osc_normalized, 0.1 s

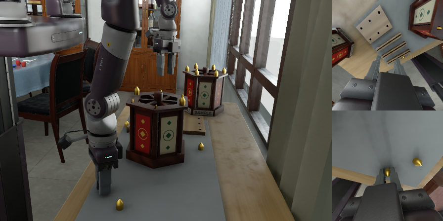R 309 -262 26, -1 -1 -100, 51 -86 0, 17. L 423 220 232, -1 -1 -100, -70 -71 1, 40. Base. Camera 497 -927 471, -5 94 -32, 100 7 4

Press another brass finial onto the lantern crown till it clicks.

[0.000, 0.000, 0.000, 0.000, 0.000, 0.000, 0.83, 0.000, 0.000, 0.000, 0.000, 0.000, 0.000, 0.14, 0.000, 0.000, 0.000]
